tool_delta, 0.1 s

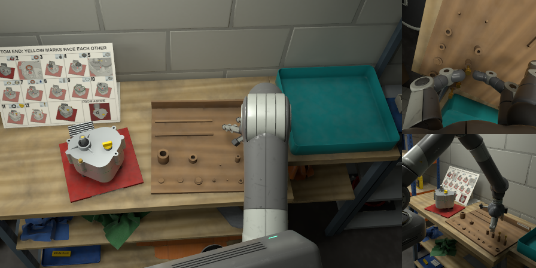R 236 1366 821, 0 100 0, -53 0 85, 14, tips 0 -20 157, 30 125 157, 0 17 160, -30 124 157. Base. Camera 1441, 4 84 54, 100 -4 0

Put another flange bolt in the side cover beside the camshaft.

R500500500500500500492t500504500i500500500m500496500r500500500
